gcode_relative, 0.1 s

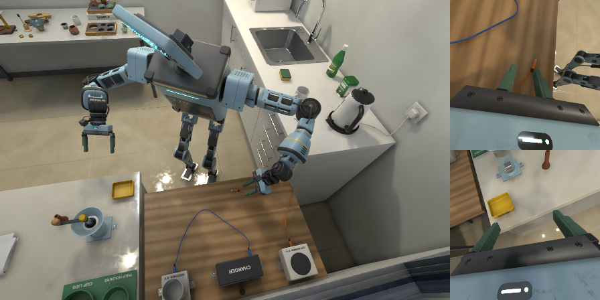R 499 -296 153, 68 20 -70, 29 -96 1, 110. L 422 421 72, 28 -58 -76, -90 -44 1, 36. Base. Camera 889 389 1044, -55 -12 -82, -30 95 7

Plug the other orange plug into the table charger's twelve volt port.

T2 G91 G1 X-4.1 Y-7.0 Z-1.1 A0.0 B-0.1 C-3.0 S36.0
